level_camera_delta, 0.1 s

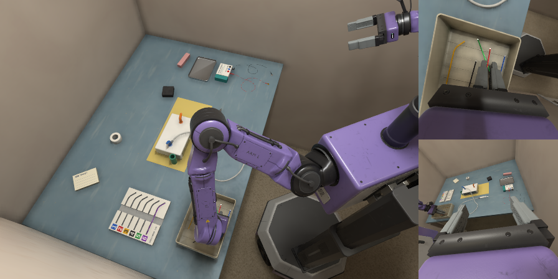R 440 658 748, -88 43 18, 25 11 96, 94. L -17 1051 265, 13 88 45, 96 0 -27, 10. Base. Camera 1894, -4 87 49, 100 5 0

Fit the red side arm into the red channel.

R500500500 L500505500500500500501 B500500500
